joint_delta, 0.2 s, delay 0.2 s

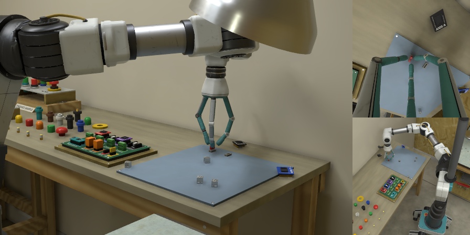R joints 107 55 -111 78 -81 80 -54, 611 -345 30, 0 0 -100, -26 -96 0, 22, tips 0 -18 198, 14 8 198, -15 9 198. Torso joints 281. Base. Camera -681 -868 418, 87 44 -22, 45 -89 2

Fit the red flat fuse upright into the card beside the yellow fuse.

R493500499500497492501504t500499501i503501502m498501502 B500500500
